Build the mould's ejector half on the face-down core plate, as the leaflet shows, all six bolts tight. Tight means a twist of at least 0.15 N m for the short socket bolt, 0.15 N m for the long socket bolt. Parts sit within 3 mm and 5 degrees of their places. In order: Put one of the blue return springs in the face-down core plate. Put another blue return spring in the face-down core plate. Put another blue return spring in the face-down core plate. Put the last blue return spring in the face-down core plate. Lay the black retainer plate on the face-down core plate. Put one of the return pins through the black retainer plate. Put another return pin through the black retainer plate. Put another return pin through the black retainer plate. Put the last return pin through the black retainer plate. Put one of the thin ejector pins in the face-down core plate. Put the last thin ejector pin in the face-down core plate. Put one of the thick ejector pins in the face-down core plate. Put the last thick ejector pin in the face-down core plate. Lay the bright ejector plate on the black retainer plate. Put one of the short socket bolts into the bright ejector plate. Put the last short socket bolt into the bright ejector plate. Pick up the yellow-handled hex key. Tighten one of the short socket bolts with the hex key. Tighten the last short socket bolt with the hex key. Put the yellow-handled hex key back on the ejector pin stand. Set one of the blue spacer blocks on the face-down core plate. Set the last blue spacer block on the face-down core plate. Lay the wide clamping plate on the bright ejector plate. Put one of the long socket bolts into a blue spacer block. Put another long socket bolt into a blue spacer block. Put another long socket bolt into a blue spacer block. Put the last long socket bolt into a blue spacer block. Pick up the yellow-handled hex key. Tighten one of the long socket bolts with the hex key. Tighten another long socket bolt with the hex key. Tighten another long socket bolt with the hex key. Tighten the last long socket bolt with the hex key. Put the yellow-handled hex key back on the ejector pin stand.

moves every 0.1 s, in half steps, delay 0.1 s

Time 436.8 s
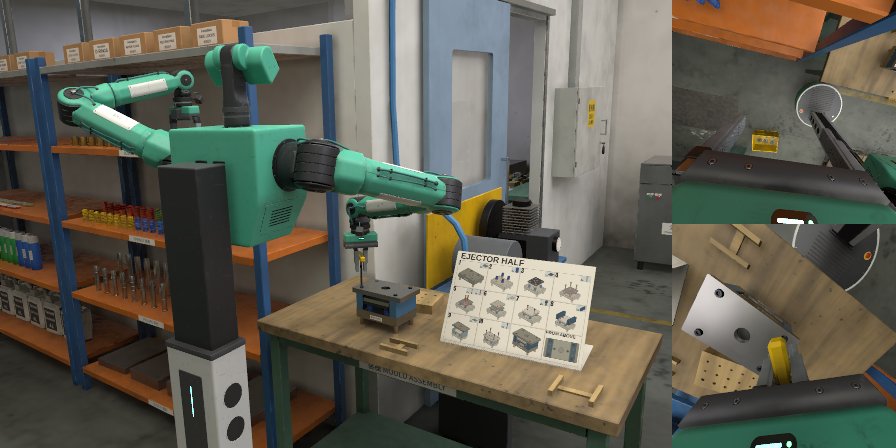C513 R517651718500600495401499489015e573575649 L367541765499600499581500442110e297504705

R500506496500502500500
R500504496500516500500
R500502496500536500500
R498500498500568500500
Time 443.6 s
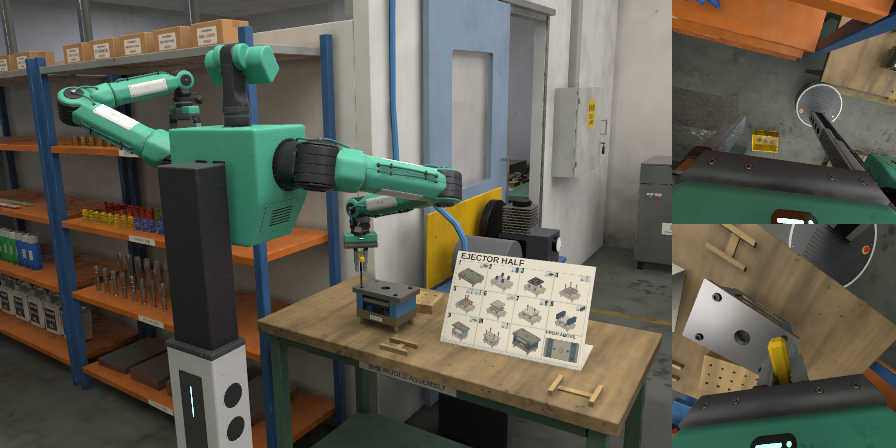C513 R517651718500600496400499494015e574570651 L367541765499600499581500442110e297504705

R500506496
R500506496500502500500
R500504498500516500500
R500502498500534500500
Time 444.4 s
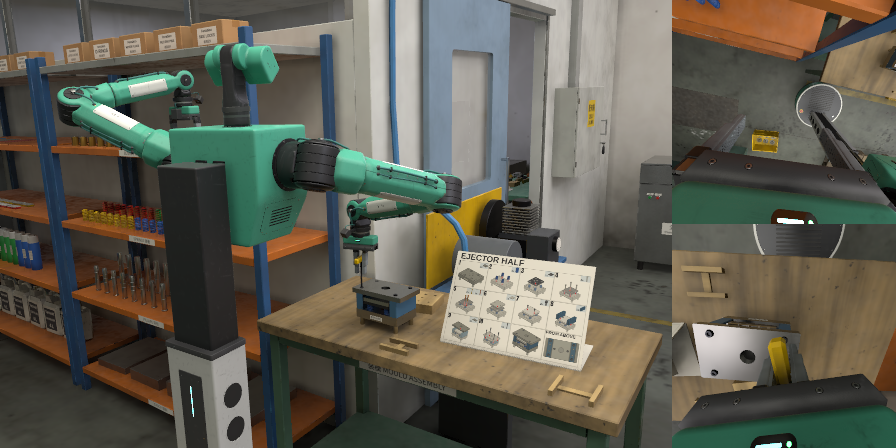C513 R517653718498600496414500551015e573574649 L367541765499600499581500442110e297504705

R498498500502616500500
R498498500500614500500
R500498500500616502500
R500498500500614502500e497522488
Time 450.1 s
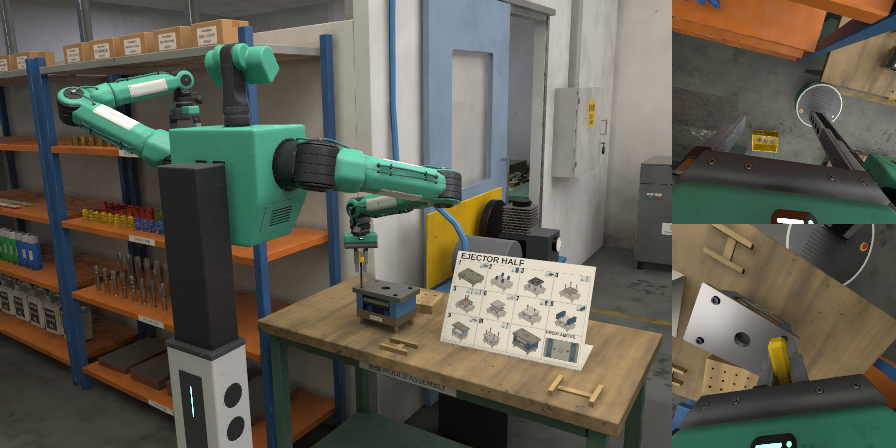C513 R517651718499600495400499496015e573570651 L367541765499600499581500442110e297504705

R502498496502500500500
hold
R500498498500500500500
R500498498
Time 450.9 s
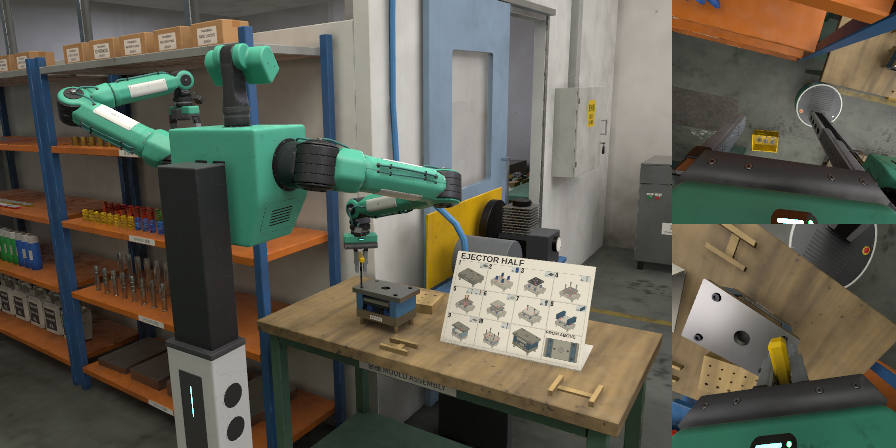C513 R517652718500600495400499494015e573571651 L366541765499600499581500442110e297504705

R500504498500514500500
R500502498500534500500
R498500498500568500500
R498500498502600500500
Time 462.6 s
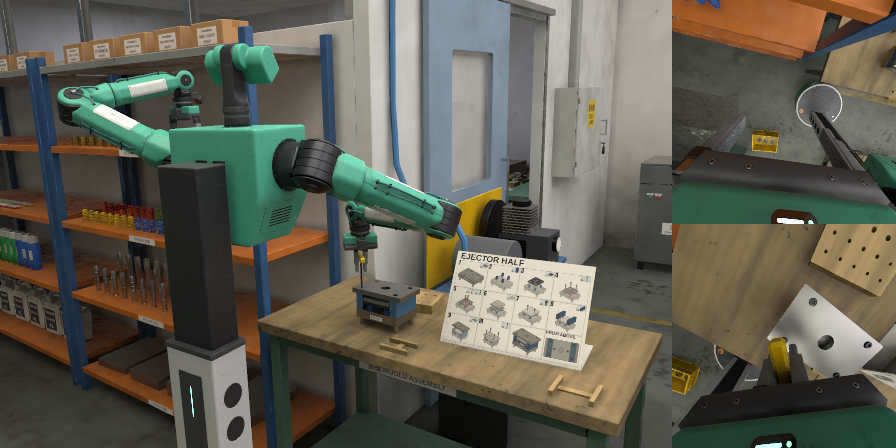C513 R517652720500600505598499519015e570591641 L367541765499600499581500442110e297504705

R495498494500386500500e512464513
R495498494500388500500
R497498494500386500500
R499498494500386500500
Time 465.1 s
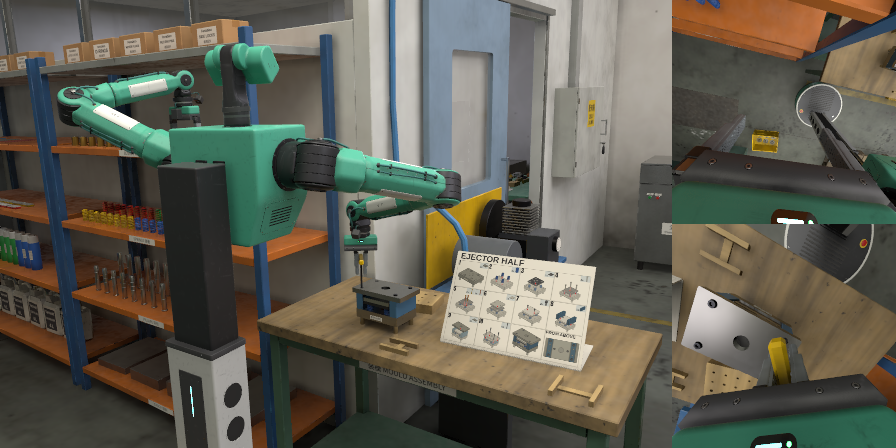C513 R517653718499600495400500506015e573571651 L367541765499600499581500442110e297504705

R496498500500606500500
R498498500500608502500
R498498500502608502500
R498498500502610500500
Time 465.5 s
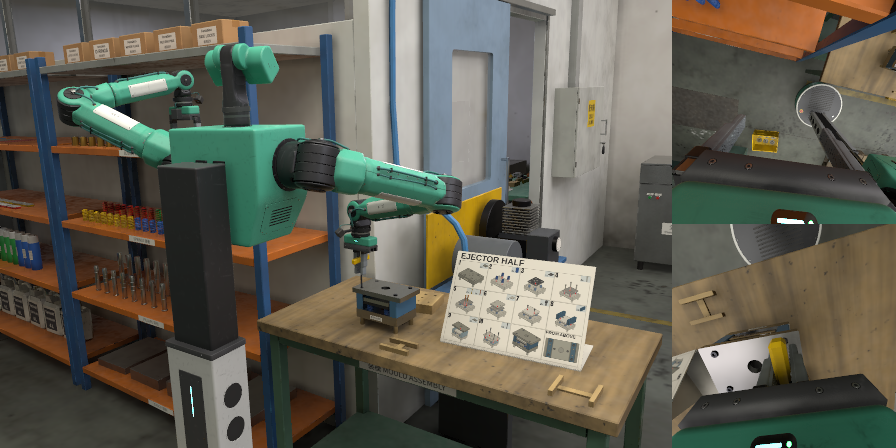C513 R516653718496600497432500574015e573575648 L367541765499600499581500442110e297504705

R500498502502608500500
R500498502500608502500
R502498502500612502500
R502498502502610500500
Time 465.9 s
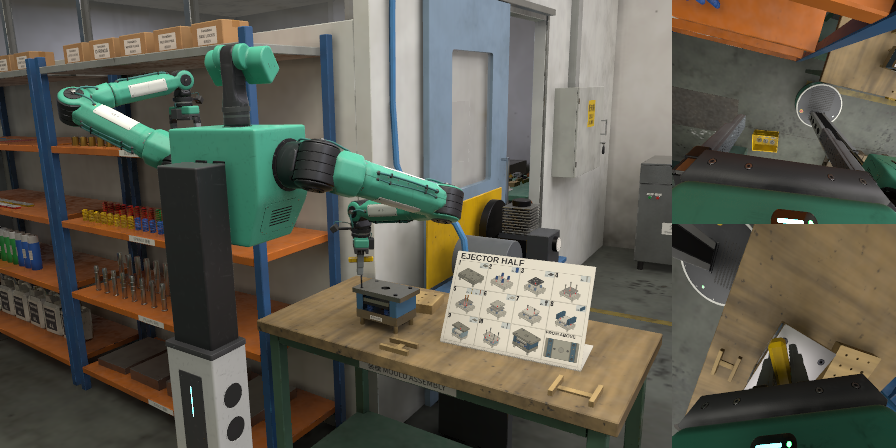C513 R516653719495600501509499600015e573581644 L366541765499600499581500442110e297504705

R504498500502608500500
R504498500502610500500
R504498500500610502500e491524495
R504498500500610500500
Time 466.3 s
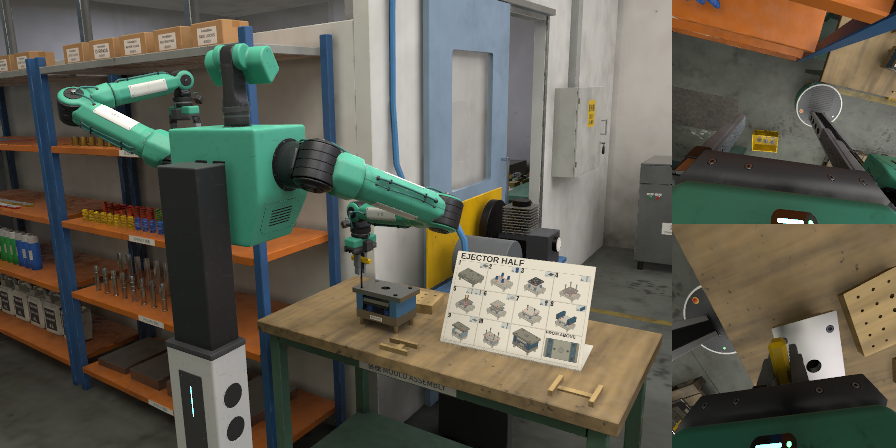C513 R516653720498600505579498561015e571588641 L366541765499600499581500442110e297504705

R504498498500608500500
R504498498502608500500
R506498495502610502500
R506500495502610502500
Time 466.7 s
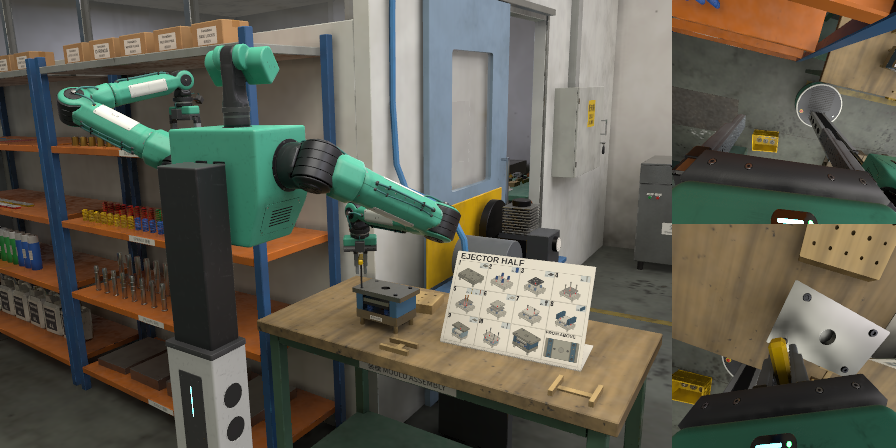C513 R517653720503600505596498472015e568596640 L367541765499600499581500442110e297504705

R503500494500610500500
R503500494500606500500
R501500494500590500500
R502500496500568500500
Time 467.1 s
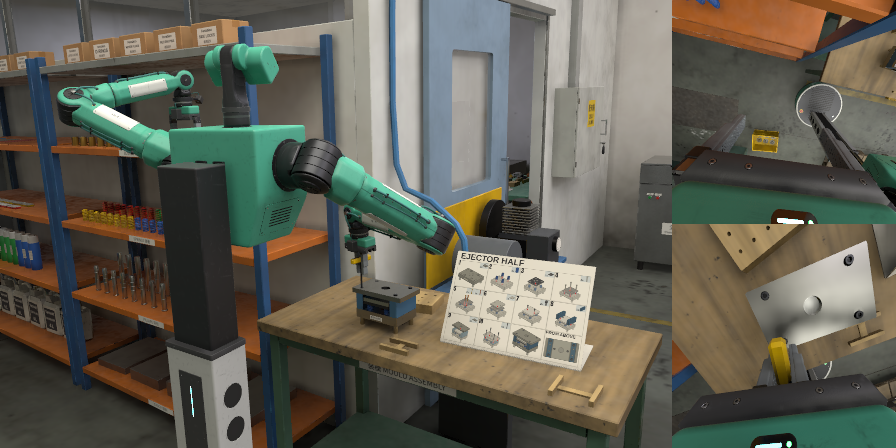C513 R518653719506600502554499416015e564602639 L366541765499600499581500442110e297504705

R502500496500538500500
R502500496502516500500
hold
R502500496500502500500
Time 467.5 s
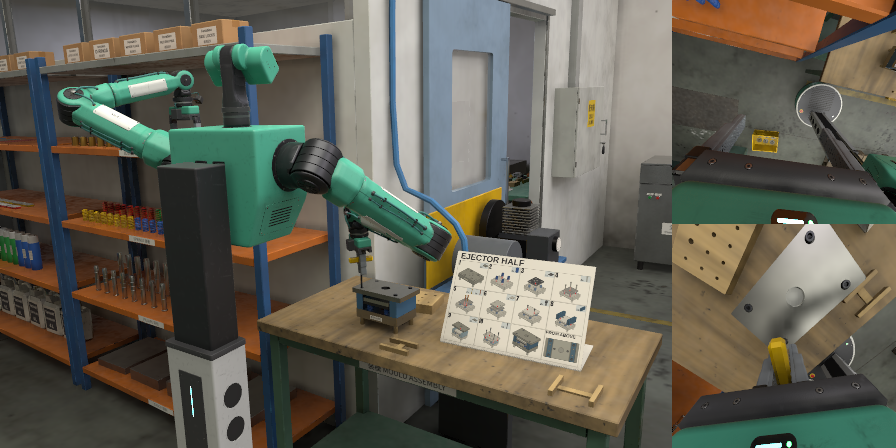C513 R518653719506600501524499403015e562605638 L366541765499600499581500442110e297504705

hold
R502500498500500500500
R500498498500494500500
R500498498500488500500
R500498498500482500500
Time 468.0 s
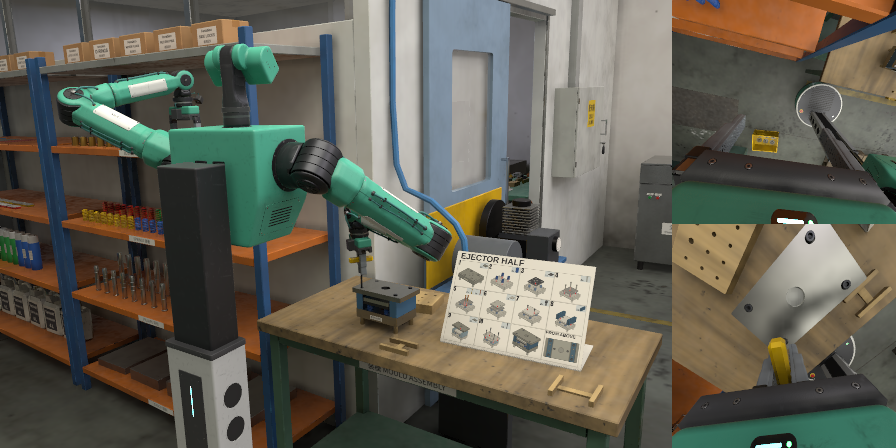C513 R518653719506600501527499404015e562605638 L367541765499600499581500442110e297504706

R500496498500482500500
R500488498500488500500
R502476496500494500500
R503462494500490500500
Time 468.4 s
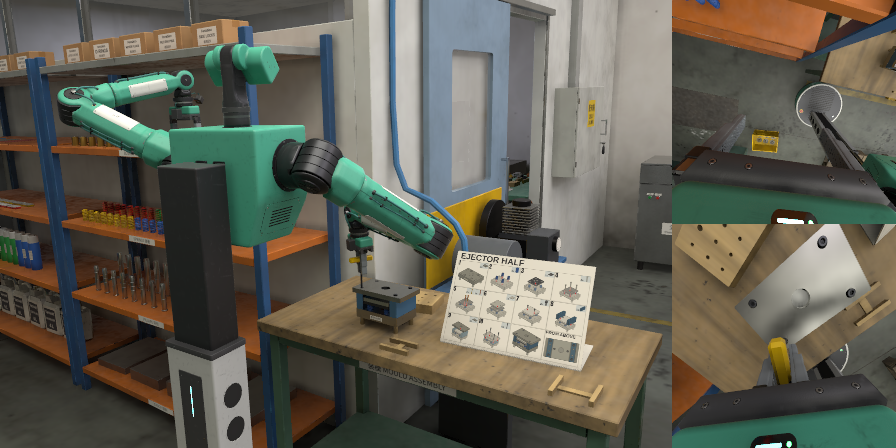C513 R518652719505600501537499407015e563604639 L367541765499600499581500442110e297504705

R505456491498480500500
R512470484496454500500
R520484480496426500500
R525494475496410502500
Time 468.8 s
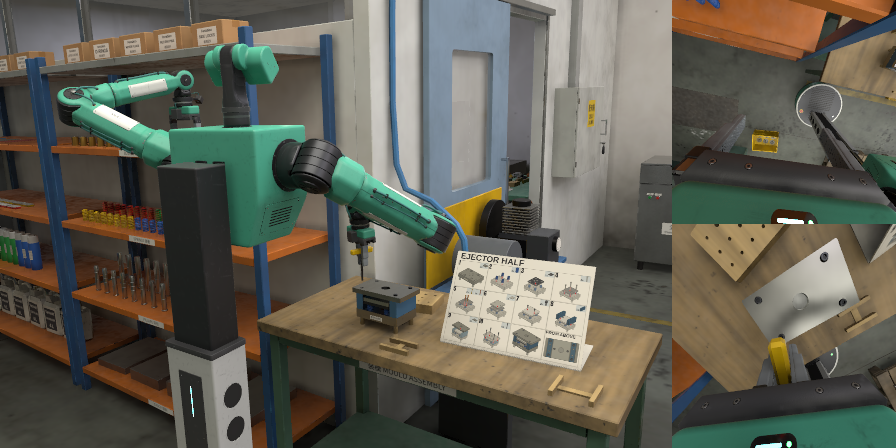C513 R520645717505600501560497420015e568597638 L366541765499600499581500442110e297504705

R525496473496406502500
R525496473496402502500
R525494473496402502500
R525494475498402502500
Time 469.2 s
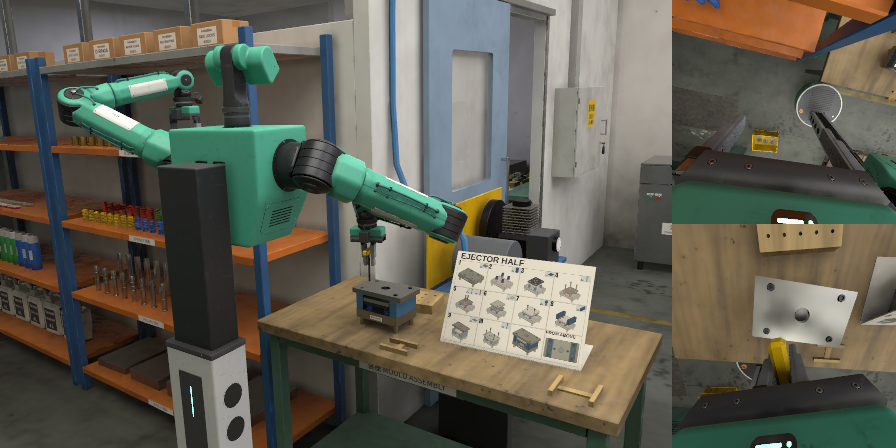C513 R525644713503600500596497471015e572591634 L367541765499600499581500442110e297504705

R525496475498404502500
R525496473498402502500
R525494473498402504500
R527494473498402504500
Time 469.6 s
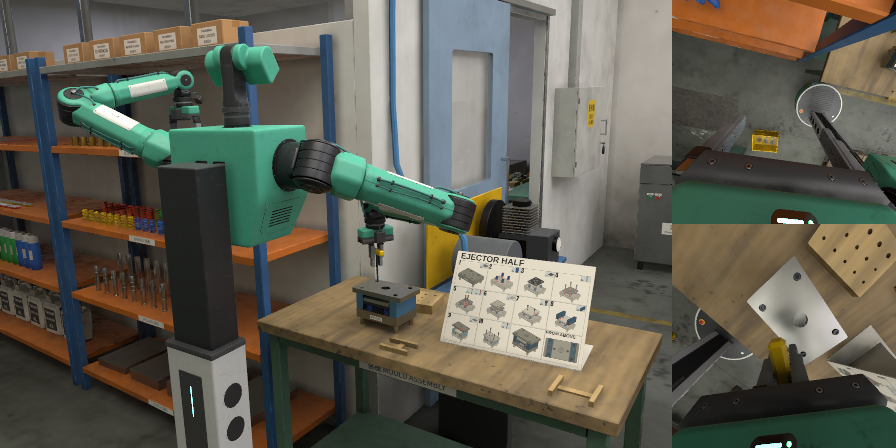C513 R530644707501600500591499542015e577584628 L367541765499600499581500442110e297504705

R525496473498402504500e517466474
R525496475500402504500e515466474
R525494475502404504500
R521496475502410502500
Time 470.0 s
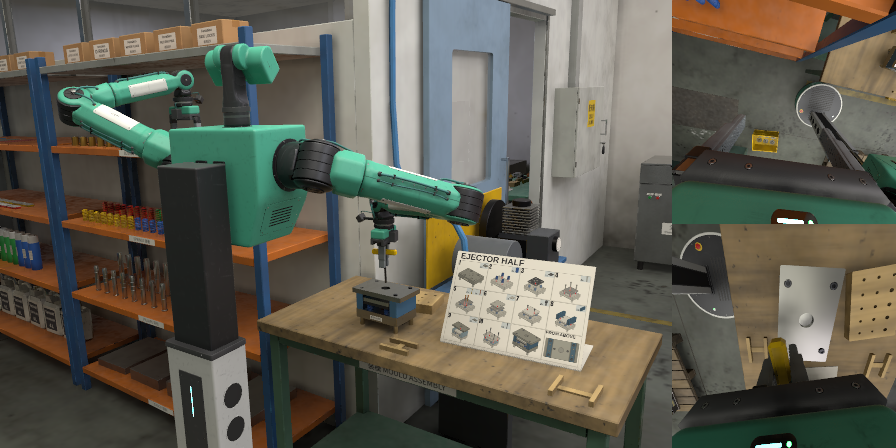C513 R536643702498600499538502593015e581577621 L367541765499600499581500442110e297504705

R520496478502418502500
R520496480500428502500
R516496482500438502500
R513502486502450502500
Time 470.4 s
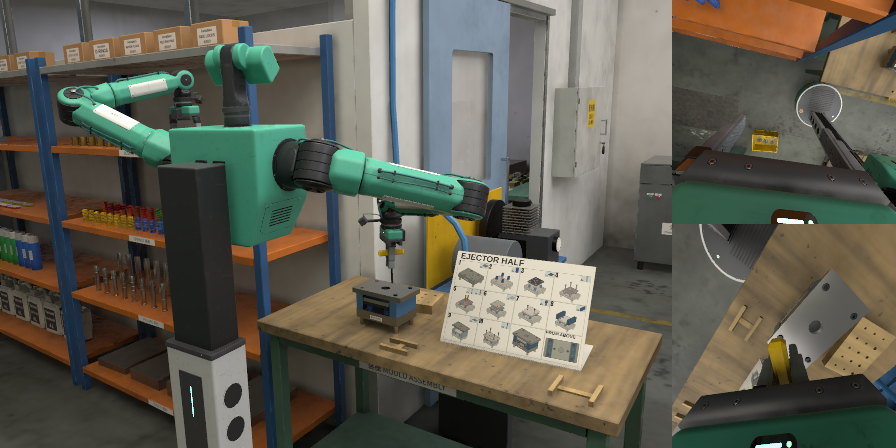C513 R540642698497600499477501597015e583572616 L367541765499600499581500442110e297504705

R509510489502462502500
R507516491500478502500
R504516496500490500500
R500512498
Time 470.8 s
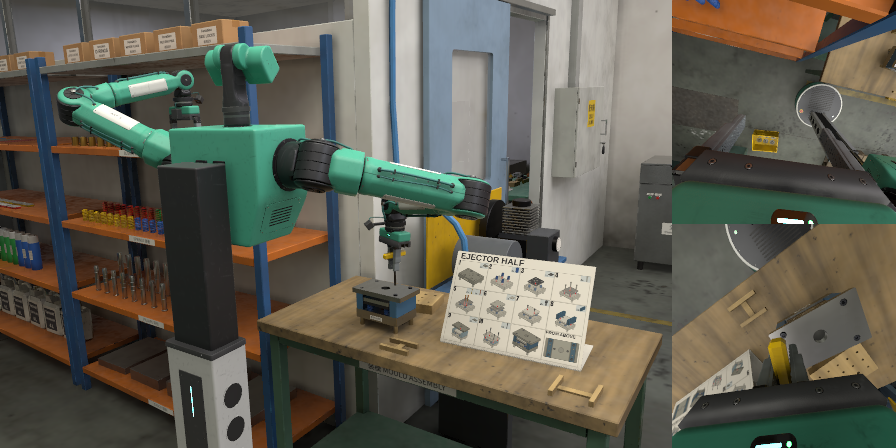C513 R543644696496600498450499586015e583572613 L367541765499600499581500442110e297504705

R498506498502498500500
R500502498
R500500496500500500500
R500498496
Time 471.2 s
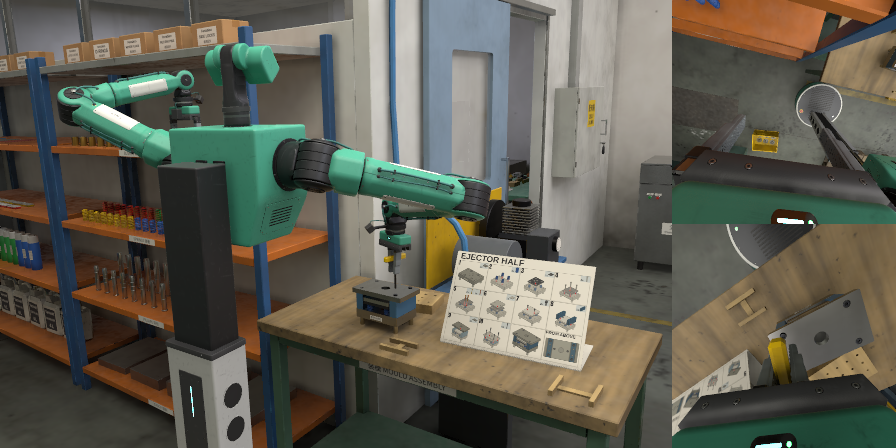C513 R543646696496600499448499585015e583572613 L367541765499600499581500442110e297504706

hold
hold
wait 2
R500508496
R497516494
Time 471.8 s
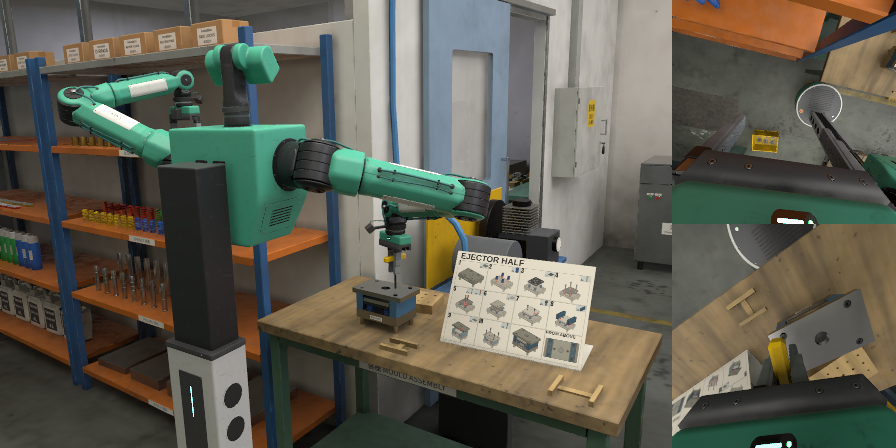C513 R543646696496600498448499585015e583572613 L367541765499600499581500442110e297504705

R498516496
R500512498
R502510498
R500506498
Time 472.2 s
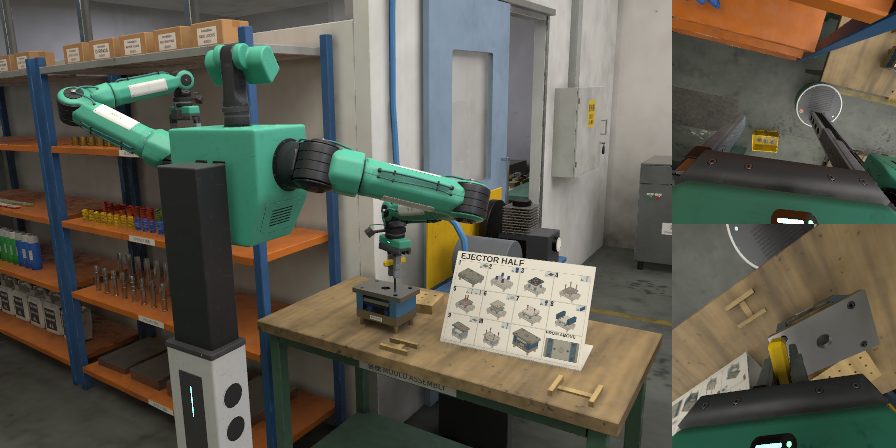C513 R542650695496600498448499585015e582574614 L367541765499600499581500442110e297504705

R500506498
R500508498500502500500
R500504498500516500500
R500500500498534500500
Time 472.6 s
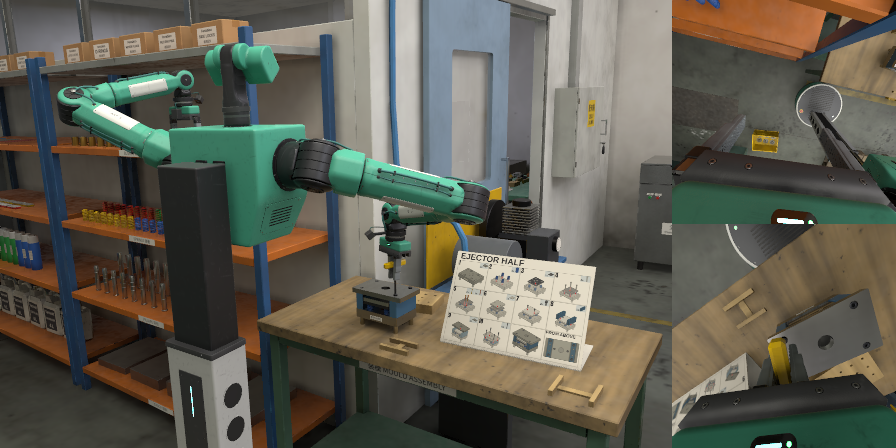C513 R542652695496600498448499586015e582575614 L367541765499600499581500442110e297504705

R500500502498568502500
R500498502500598500500e497510492
R500498502502614500500
R500498502502616500500
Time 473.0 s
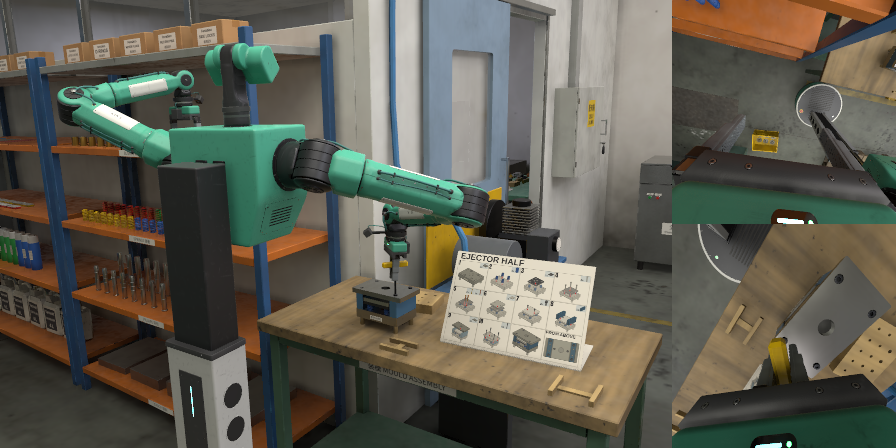C513 R542652696495600499494500600015e581577613 L367541765499600499581500442110e297504706

R502498502502616500500
R504498502502616500500
R504498502500616500500e496516496
R504498500500618500500
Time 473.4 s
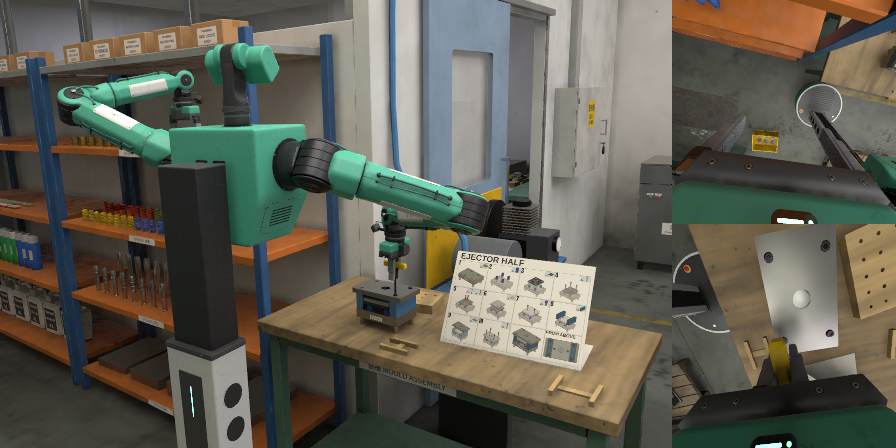C513 R543652697498600505580499560015e580582610 L367541765499600499581500442110e297504706

R504498500502616500500
R506498497502614500500
R506498497500614500500
R504500496500616500500
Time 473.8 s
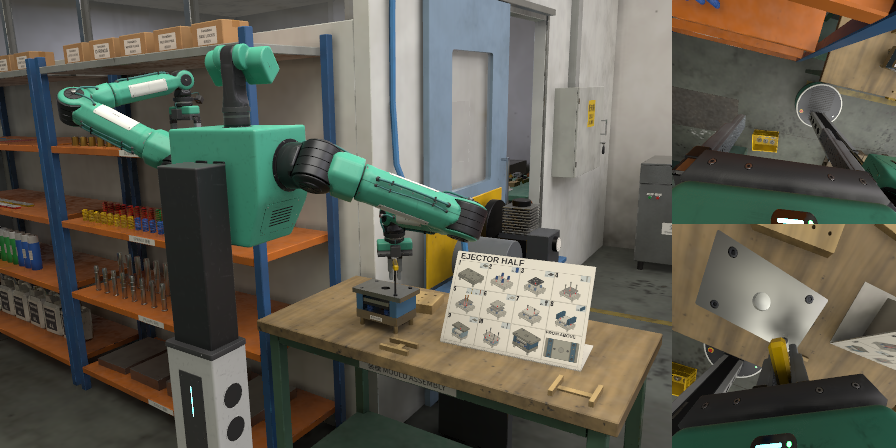C513 R544652697502600505599499487015e578586609 L367541765499600499581500442110e297504706

R504500496502616498500
R503500494502616500500e488522503
R503500494502616500500
R501500494500616500500
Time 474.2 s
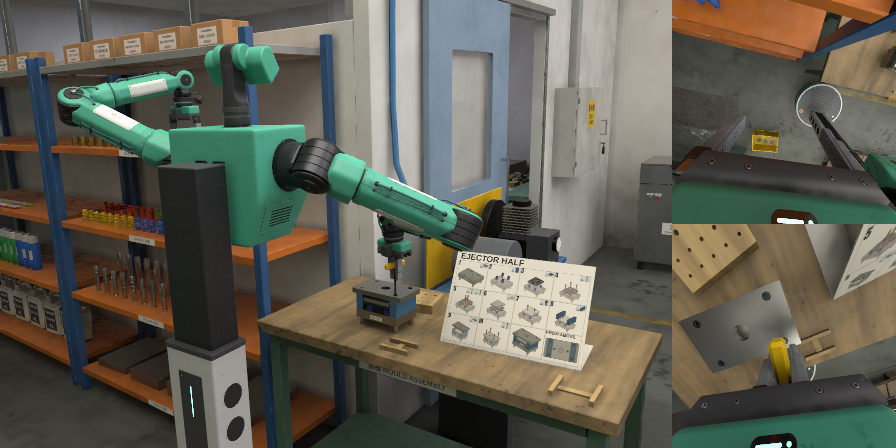C513 R545652696506600502554499416015e576591609 L367541765499600499581500442110e297504706

R499500494500616500500
R499500492500616500500
R497500492502614500500
R497500492502608500500e484526500
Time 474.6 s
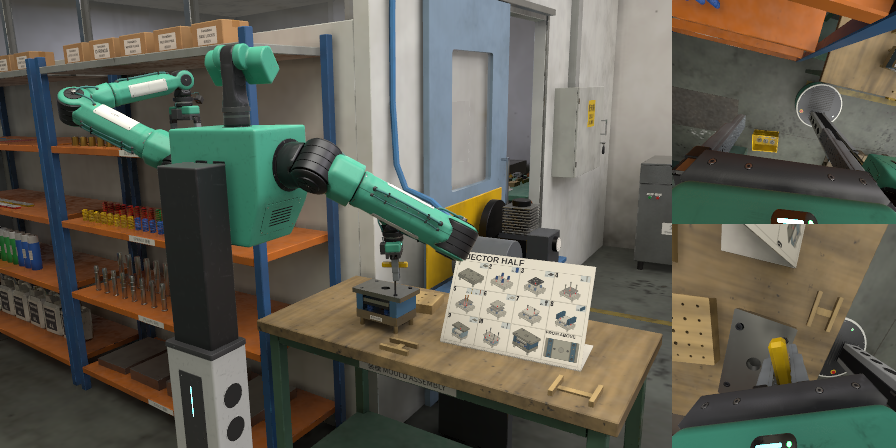C513 R545652695506600497470499405015e572598609 L367541765499600499581500442110e297504706

R499500494500568500500
R500500496500524502500
R500498498500504500500
hold
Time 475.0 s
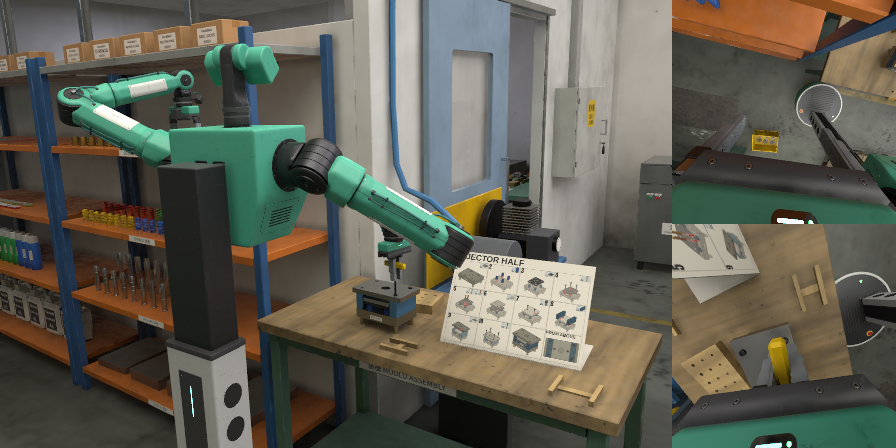C513 R544652695504600495426499432015e570601609 L367541765499600499581500442110e297504706

hold
R502496498500486500500
R502494498500474500500
R502490498500478500500
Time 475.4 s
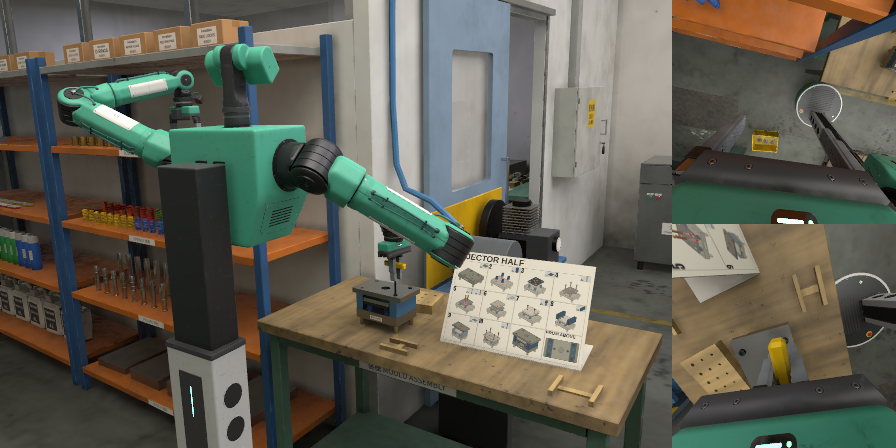C513 R544652695504600495429499430015e570601609 L367541765499600499581500442110e297504706

R502488498500480498500
R502488500500448498500
R500488502500410500500
R500488502500394500500
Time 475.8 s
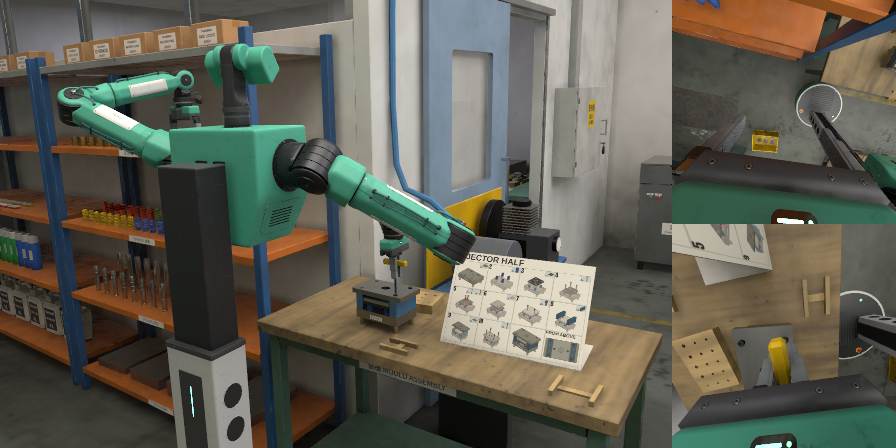C513 R545650695506600496450499413015e572599609 L367541765499600499581500442110e297504706

R500494502500390500500
R500496502500390500500
R500496502500390500500
R498496502500390500500e514468500
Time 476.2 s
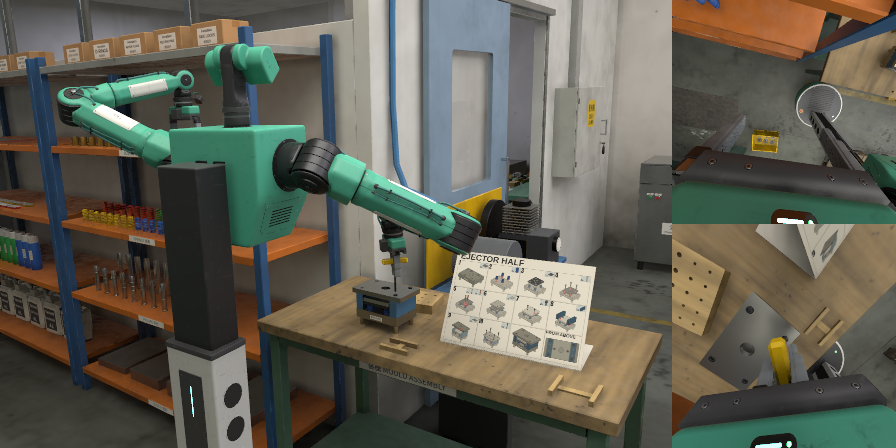C513 R545649696507600501539499408015e576591609 L367541765499600499581500442110e297504706

R496496500500388500500
R496496500500388500500
R494496501500390500500
R494496499500390500500
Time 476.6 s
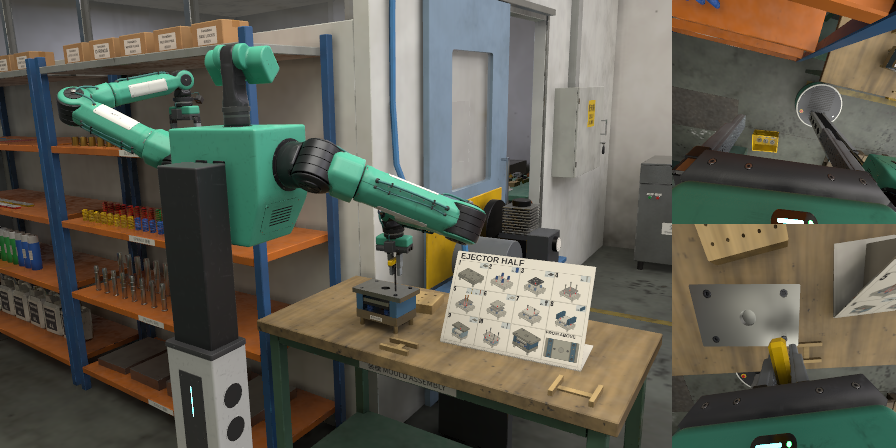C513 R544648697504600505591498458015e578586609 L367541765499600499581500442110e297504706

R496496498500390500500
R496496496500390500500
R495496494500388500500
R495496494498388500500e509476509
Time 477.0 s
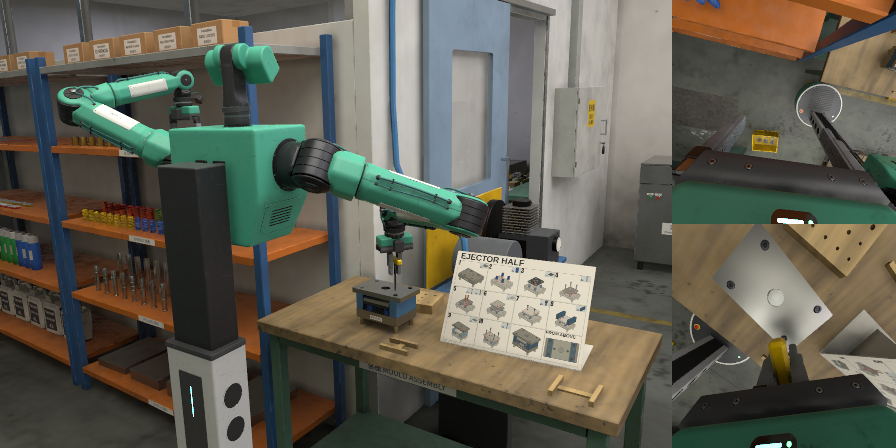C513 R543648697499600506592498538015e580582609 L367541765499600499581500442110e297504706

R497496494498390500500
R497496494500390500500
R497496494500390500500
R499496492500390500500
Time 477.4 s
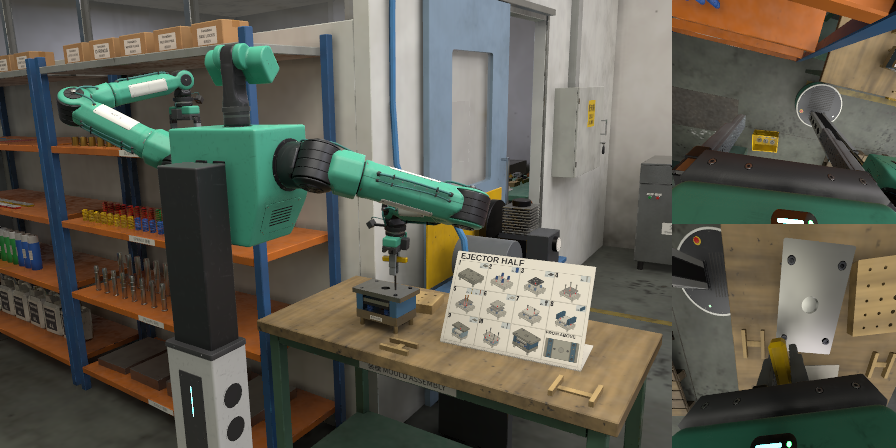C513 R542648696496600502533499594015e581577611 L367541765499600499581500442110e297504706

R499496492500388500500
R501496494498390500500e504482520
R503496494498388500500
R503496494500388500500
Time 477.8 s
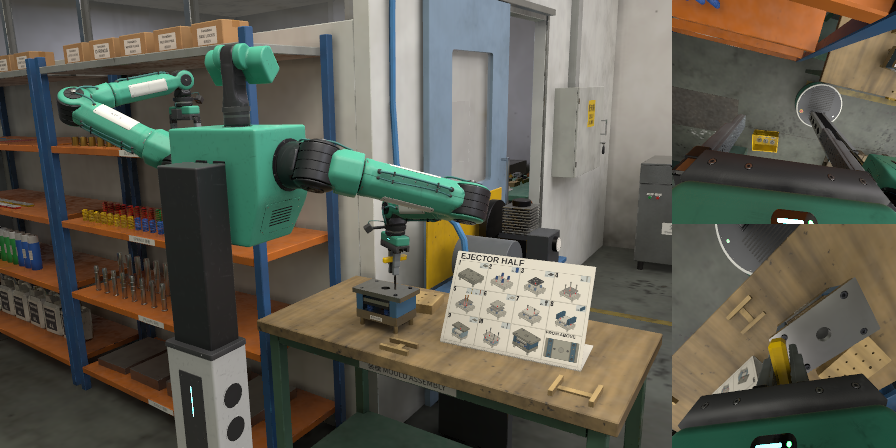C513 R542647695495600498452500588015e582574613 L367541765499600500581500442110e297504705

R504498496500394500500
R504498496500416500500
R502498496500444500500
R500498496500472500500
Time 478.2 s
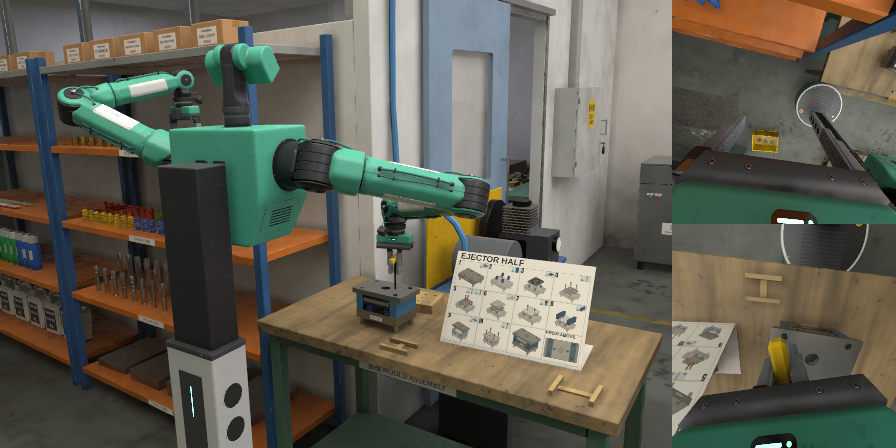C513 R543647695498600494405500531015e583571616 L367541765499600499581500442110e297504705

hold
hold
hold
hold
hold
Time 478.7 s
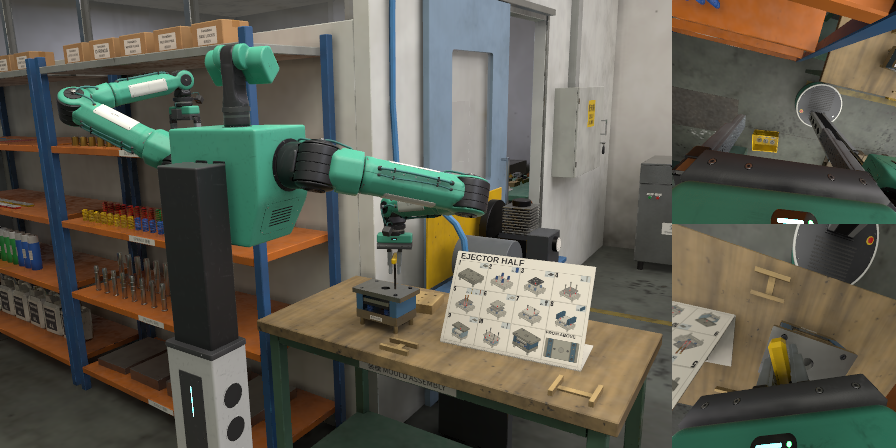C513 R543647695498600494402500519015e583571616 L367541765499600499581500442110e297504705

hold
R502508498
R502516498
R500516498
R498512498
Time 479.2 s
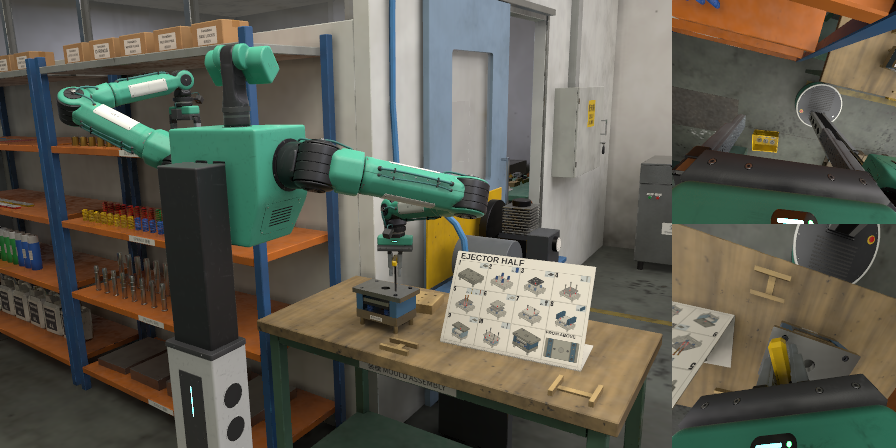C513 R544649695499600494402500519015e583571616 L367541765499600499581500442110e297504705

R500510498
R500506498
R500506498
R500506498
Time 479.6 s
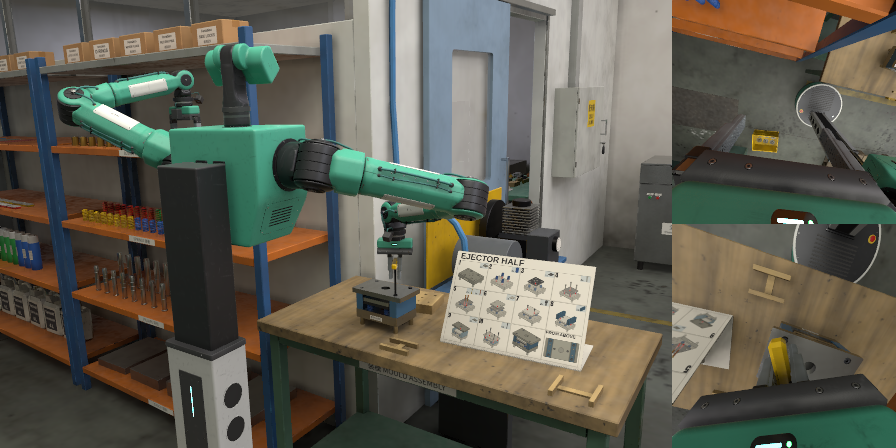C513 R543651695498600494402500519015e582573617 L367541765499600499581500442110e297504705

R500504498502514500500e500498502
R500500498502536500500
R498498500502570500500
R496498500502598500500
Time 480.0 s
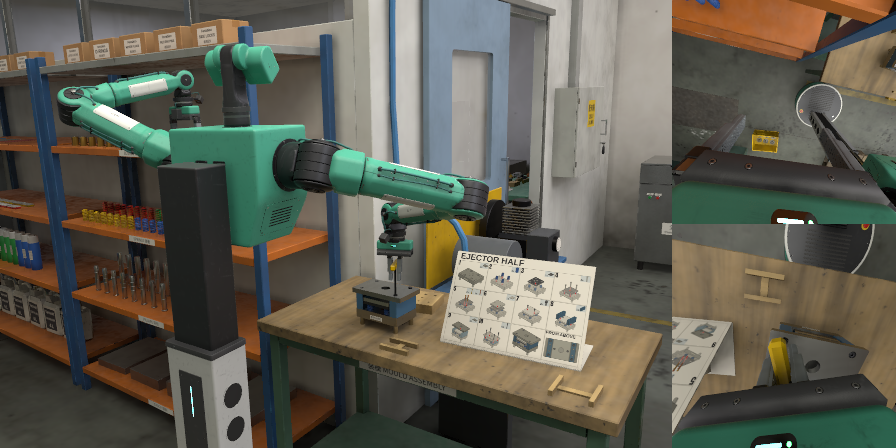C513 R543652695497600495407500538015e582573616 L367541765499600499581500442110e297504706

R496498502502612500500
R498498502502614500500
R498498504502614500500
R498498504502616500500
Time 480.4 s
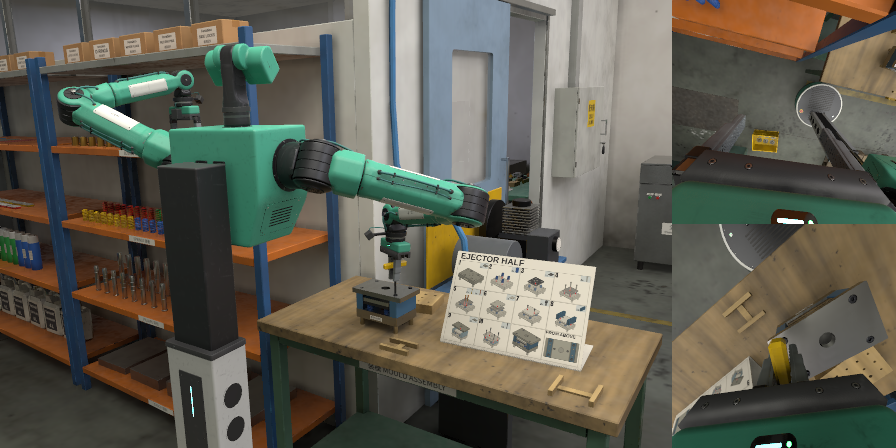C513 R542652695495600499466500594015e582577613 L367541765499600499581500442110e297504705

R500498504502614500500e497510490
R502500504502616502500
R502500504502614502500
R502500502502614500500
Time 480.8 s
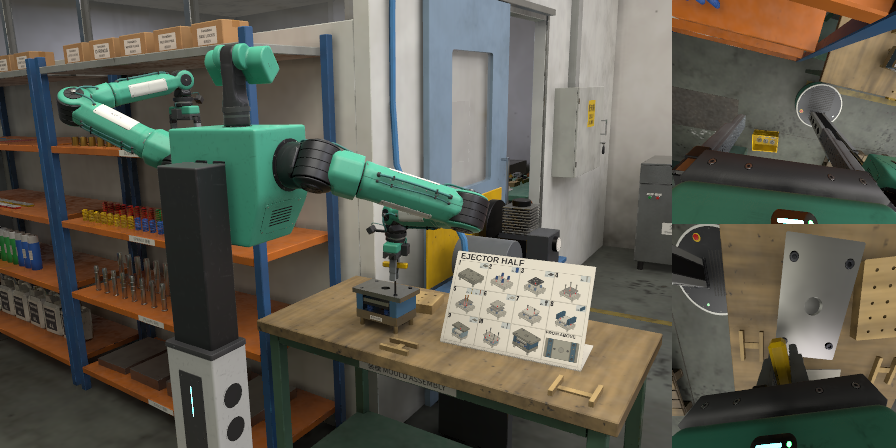C513 R543652697496600503550499587015e581580611 L367541765499600499581500442110e297504706

R504500502502616500500
R504500502502614502500
R506500499502616502500
R506500499502614500500
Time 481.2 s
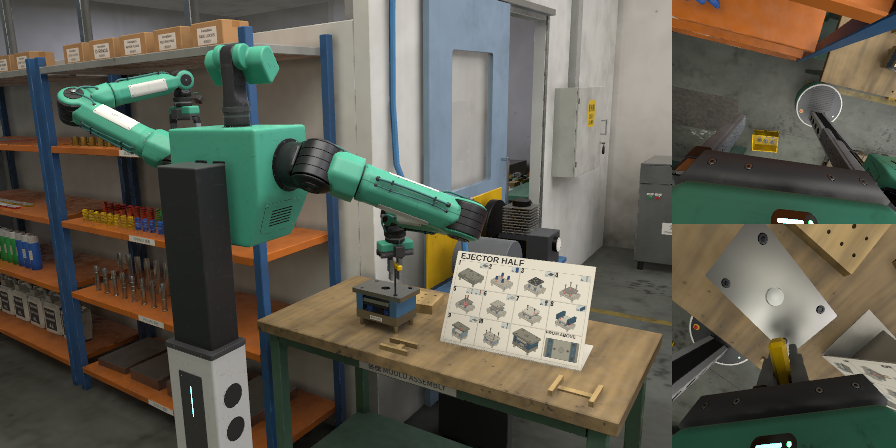C513 R544652697500600506598499517015e579585609 L367541765499600499581500442110e297504706

R504500498500614500500
R504500496500616500500
R504500496502614500500e488522503
R503500494502614500500
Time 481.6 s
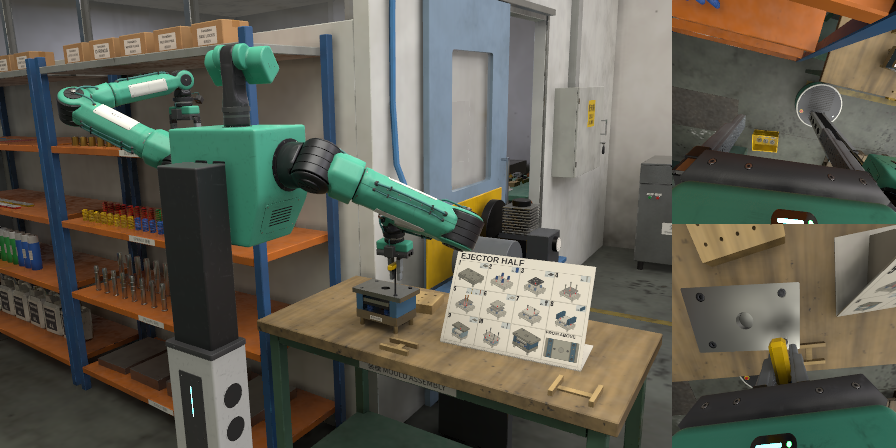C513 R545653697505600504577499436015e576591608 L367541765499600499581500442110e297504706

R503500494500614500500
R501500494500616500500
R499500494502614500500
R499500492502616500500
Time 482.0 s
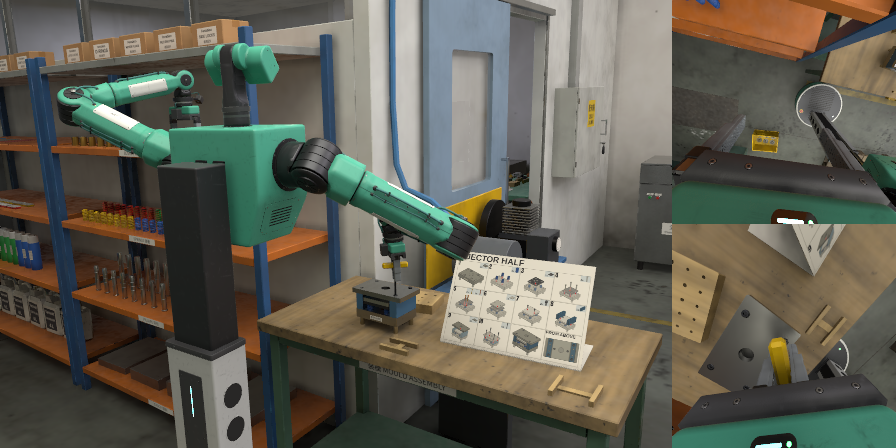C513 R545653696507600499502499400015e573596609 L367541765499600499581500442110e297504706

R497500492502616502500
R497500494500608502500e482528502
R498500496500568502500
hold
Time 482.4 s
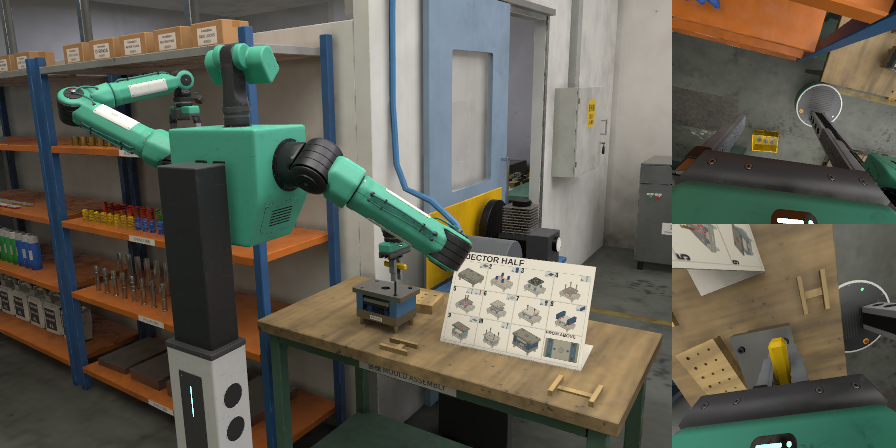C513 R545653695504600495427499432015e568604608 L367541765499600499581500442110e297504706

hold
hold
R500496500500488498500
R502492500500476498500
